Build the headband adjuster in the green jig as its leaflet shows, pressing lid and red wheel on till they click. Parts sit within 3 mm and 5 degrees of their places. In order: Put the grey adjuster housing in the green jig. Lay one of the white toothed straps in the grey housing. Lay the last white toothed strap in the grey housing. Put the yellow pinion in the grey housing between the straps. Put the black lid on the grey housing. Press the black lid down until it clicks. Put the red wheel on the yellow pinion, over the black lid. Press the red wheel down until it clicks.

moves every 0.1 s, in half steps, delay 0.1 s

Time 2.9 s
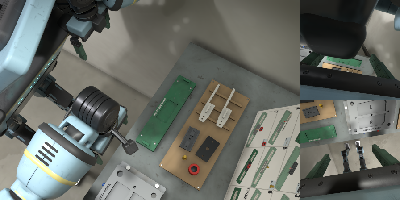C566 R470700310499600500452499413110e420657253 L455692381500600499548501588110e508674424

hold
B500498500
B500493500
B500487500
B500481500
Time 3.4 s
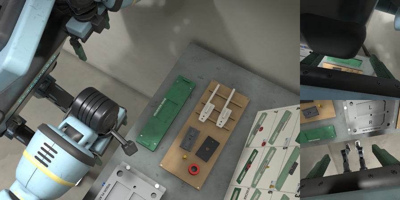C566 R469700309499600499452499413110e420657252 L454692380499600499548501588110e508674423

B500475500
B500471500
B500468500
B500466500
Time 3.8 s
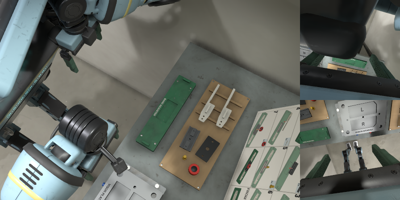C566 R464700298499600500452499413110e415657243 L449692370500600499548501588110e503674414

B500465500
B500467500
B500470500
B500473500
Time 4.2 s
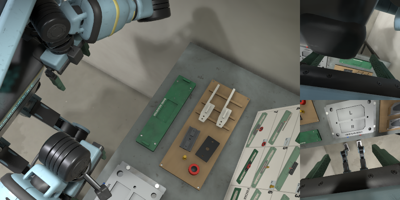C566 R457700285499600500451500413110e408657230 L441692356500600499548501588110e496674401

B500477500
B500482500
B500489500
B500496500
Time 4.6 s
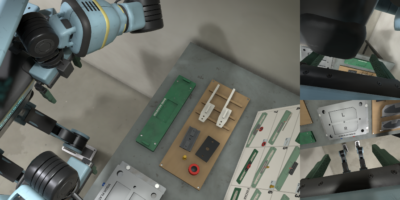C566 R452700277500600500452500413110e403657221 L437692348500600499548501588110e491674392

hold
hold
hold
hold
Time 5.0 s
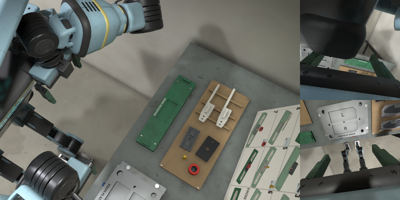C566 R452700277499600500452499413110e402657220 L437692348500600499548501588110e490674391

hold
hold
L532516494500496500460e500510533
L563532487500492500460e497518565
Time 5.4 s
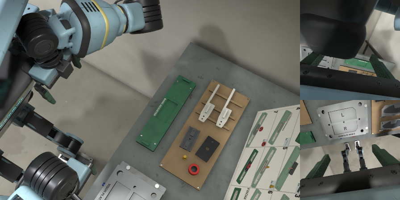C566 R452700277499600500452499413110e402657220 L438692348500600499548501588110e490674391

L582542484500482500460e491514579
L590544482500470500466e485504578
L594546479500456500500e482492568
L596546479500446500500e481484554
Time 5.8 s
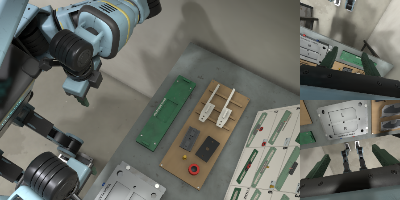C566 R452700277499600500452499413110e402657220 L456701344499600500531500595056e489677406

L598546479500440498500e488492535
L598546479498438498500e497512515
L598548479498436498500e503520504
L596550481500436498500e503518495
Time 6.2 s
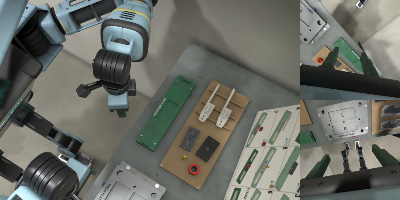C566 R452700277500600500451499413110e402657220 L477711339499600499487500599056e486676414

L596550479502438498500
L595550477500438498500
L594554478500436498500
L592556480500436498500
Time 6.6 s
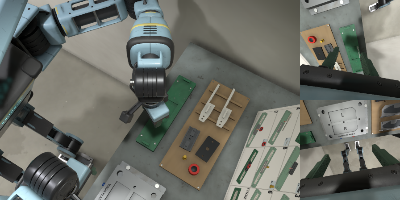C566 R452700277499600500452499413110e402657220 L497722335500600500444500583056e488681412

L590562480500442498500
L588566481500448498500
L580572482500458500500
L570576484500470500500
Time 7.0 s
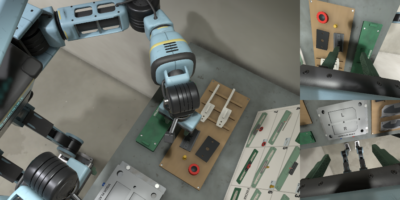C566 R452700277499600500452499413110e402657220 L516736331500600500416500554056e490686405

L551574487500484498500e505524471
L529562493500494498500
L513536496
L504512497500498498500
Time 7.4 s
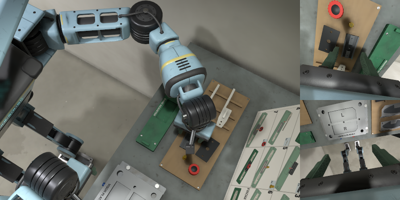C566 R452700277499600500452499413110e402657220 L526750329499600500410499544056e491692398

hold
hold
L500518502500504498496
L501534504500506498500
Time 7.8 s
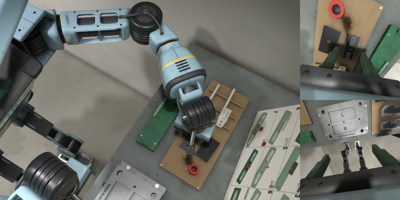C566 R452700277499600500452499413110e402657220 L526751328500600500410500544056e491693398

L499542506
L499536504500502500500
L500522502
hold
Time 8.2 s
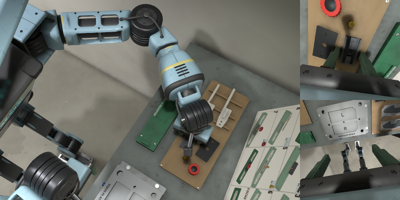C566 R452700277499600500452499413110e402657220 L526759329501600500411501546052e491696399

hold
L500500500500500500496
hold
hold
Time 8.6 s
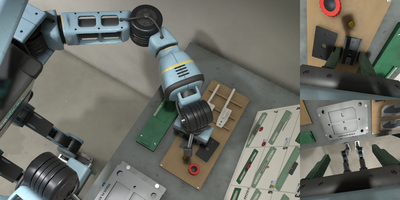C566 R452700277499600500452499413110e402657220 L526759329501600500411501547048e491697399

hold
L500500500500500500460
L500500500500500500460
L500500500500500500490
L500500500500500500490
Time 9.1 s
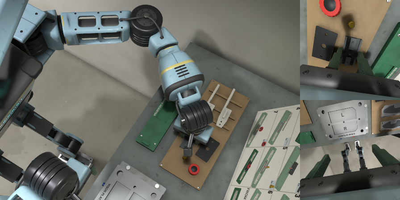C566 R452700277499600500452499413110e402657220 L526759329501600500411501547039e491697399

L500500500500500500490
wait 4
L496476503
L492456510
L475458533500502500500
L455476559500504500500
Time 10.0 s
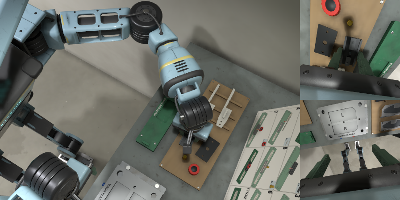C566 R452700277499600500452499413110e402657220 L525754331501600500412501547039e491695400

L447490570500506500500
L445498571500508500500
L445506571500508502500
L450512564500506502500
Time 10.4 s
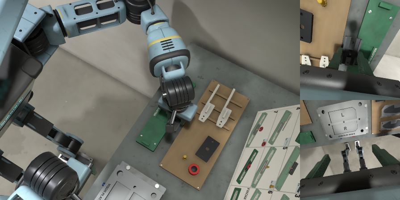C566 R452700277499600500452499413110e402657220 L513752346502600499414502551039e486693417

L465522545e477498545
L482532524
L495522509
L498510502
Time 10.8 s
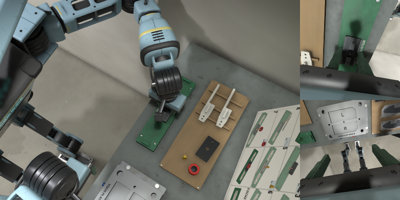C566 R452700277499600500452499413110e402657220 L507757354501600500415501553039e481693427

hold
hold
L502502500
L502508500
L502512500
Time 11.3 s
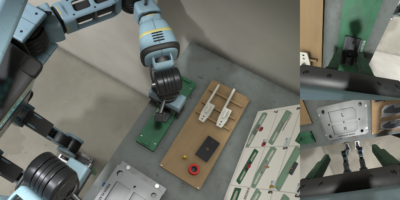C566 R452700277499600500452499413110e402657220 L507758354501600500415501553039e481694428

L500510500
L500506500
hold
hold
L500502500500500500511
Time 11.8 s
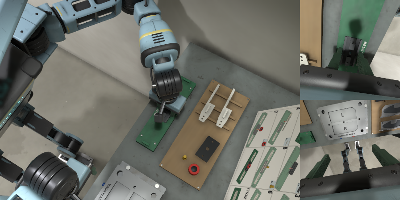C566 R452700277499600500452499413110e402657220 L507759354501600500415501553039e481695427

hold
hold
hold
L502488500500500500480
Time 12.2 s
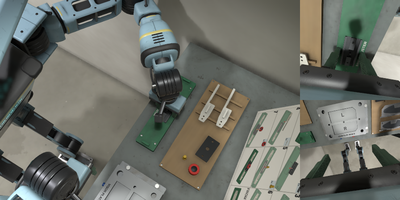C566 R452700277499600500452499413110e402657220 L507759354501600500415501553050e481695427

L504464501
L525454502
L557466500
L581482500
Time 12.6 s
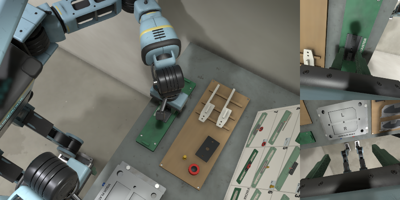C566 R452700277499600500452499413110e402657220 L510753355501600500415501553030e481693427

L591492500
L592500502
L592502502
L580506502
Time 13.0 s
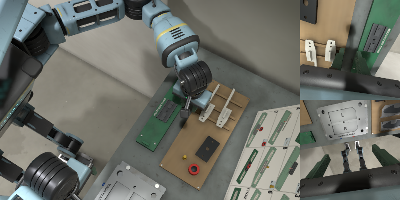C566 R452700277499600500452499413110e402657220 L528751355501600500415501553030e485693420

L563512501e513498461
L541512501
L516506501
hold
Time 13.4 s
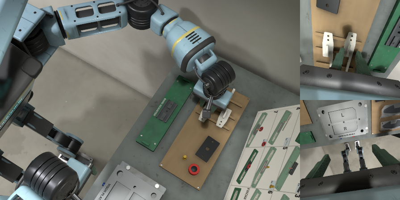C566 R452700277499600500452499413110e402657220 L542752355501600500415501553030e488693411

L500500500
hold
L500508500500500500488
L500524500
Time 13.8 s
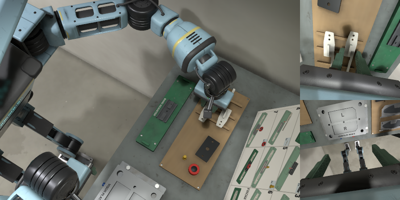C566 R452700277499600500452499413110e402657220 L543753355501600500415501553030e488693411

L500528500500500500485
hold
hold
L500500500500500500486
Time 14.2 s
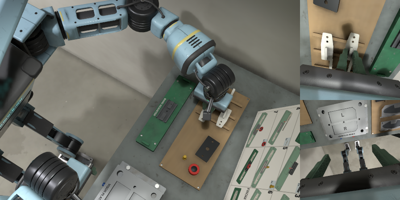C566 R452700277499600500452499413110e402657220 L543757355501600500415501553014e488695411

L500500500
hold
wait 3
L491476497
L478454492
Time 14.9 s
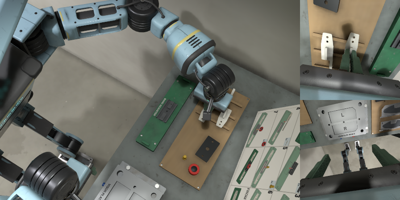C566 R452700277499600500452499413110e402657220 L543757355501600500415501553005e488695411

L450460480
L422482471
L409496467
L407500468
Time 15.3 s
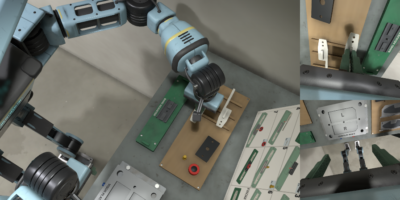C566 R452700277499600500452499413110e402657220 L532750351502600500415502553005e487692415

L407500466
L407500466e499496504
L407504466
L413508467
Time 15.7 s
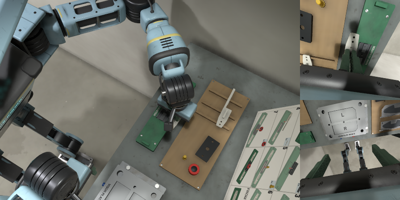C566 R452700277499600500452499413110e402657220 L512750344502600500415502553005e486692418

L437520477
L465532488
L485524495
L495508497
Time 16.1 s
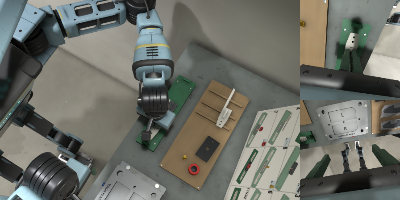C566 R452700277499600500452499413110e402657220 L498754339501600500415501553005e486694416

hold
hold
L502506500
L502512502
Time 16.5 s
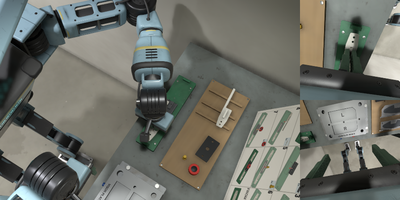C566 R452700277499600500452499413110e402657220 L497755338501600499415501553005e486695416

L500516502
L500512500
L500506500
L500502500
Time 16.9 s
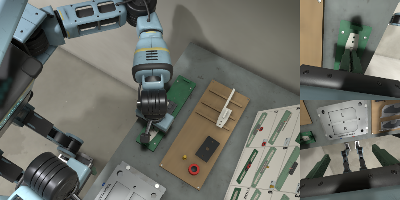C566 R452700277499600500452499413110e402657220 L497758338501600500415501553005e486696416

hold
hold
L500502500500500500511
hold
hold
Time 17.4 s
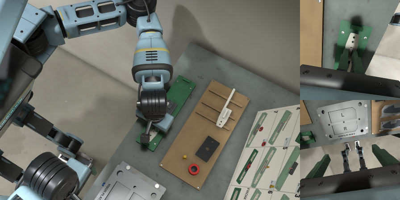C566 R452700277499600500452499413110e402657220 L497758338501600499415501553016e486696416

hold
L504486501500500500514
L513464502
L538460506
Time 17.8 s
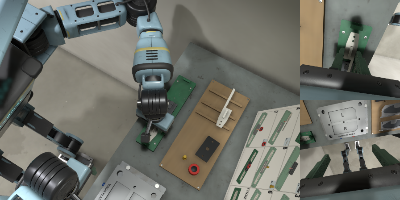C566 R452700277499600500452499413110e402657220 L498756339501600499415501553030e486696416

L567474513500498500500
L589490519
L595496520500498500500e506490487
L593500520
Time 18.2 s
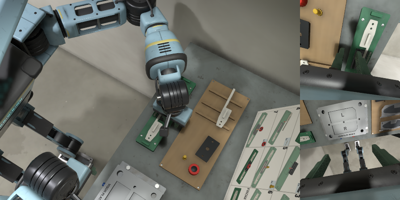C566 R452700277499600500452499413110e402657220 L513751342501600499414501552030e486693416

L595500520500498500500
L595500518500496498500
L597500520
L597502520502498500500
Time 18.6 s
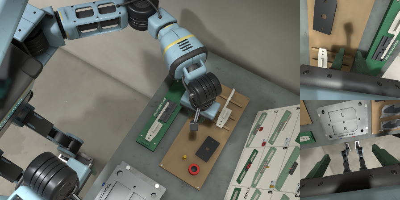C566 R452700277499600500452499413110e402657220 L534751346501600500413501550030e488692410

L596502518502498500500
L584504516
L567512513
L542514509500500498500
